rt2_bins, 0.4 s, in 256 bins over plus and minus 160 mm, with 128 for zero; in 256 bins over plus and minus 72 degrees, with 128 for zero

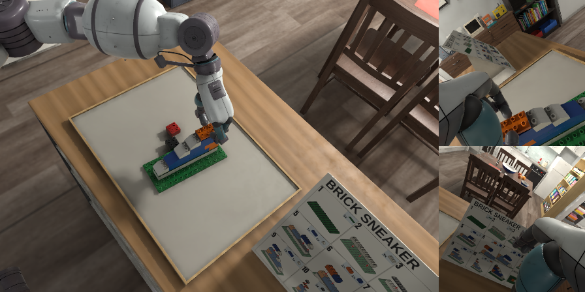R 671 -453 364, 0 0 -100, 100 0 0, 119, tips 21 -14 152, 30 130 154, 6 130 155. L 827 37 124, 0 0 -100, 1 100 0, 13, tips 24 -34 134, 26 -80 136, 8 -56 79. Base. Camera 505 -319 848, 37 36 -85, 82 -56 12

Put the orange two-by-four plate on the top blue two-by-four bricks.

0 128 128 128 128 128 128 0 128 128 128 128 128 128 128 128 128 129 128 128 128 128 128 255 128 128 128 128 128 128 128 128 128 128 128 128
